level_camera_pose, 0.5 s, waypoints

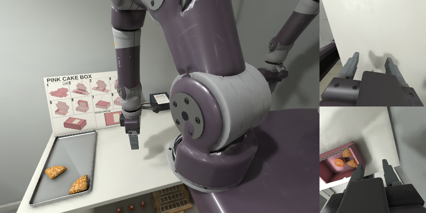R 478 350 664, 0 100 0, 100 0 7, 50. L -100 441 467, -1 100 3, -7 -3 100, 70. Base. Camera 1418, 0 53 85, 100 1 0
R620588416500600500600500507050 L475610367499600503493497600070 B500500500

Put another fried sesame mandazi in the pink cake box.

L438610358497600503458496590073
